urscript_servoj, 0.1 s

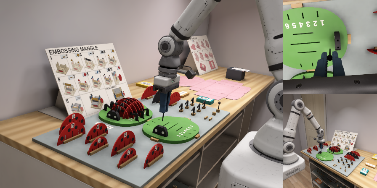R joints 3 18 129 0 33 -4, 452 -25 114, -1 0 -100, -1 100 0, 10. Torso joints 540. Base. Camera -6 884 459, 50 -82 -28, -83 -54 10
servoj([0.0605, 0.3197, 2.2470, -0.0085, 0.5811, -0.0678])
rq_move(232)
set_torso([0.540])
set_base([0.000, 0.000, 0.0000])

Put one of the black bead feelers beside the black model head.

servoj([0.0379, 0.3307, 2.2450, -0.0003, 0.5712, -0.0516])
rq_move(255)
set_base([0.000, 0.000, 0.0001])
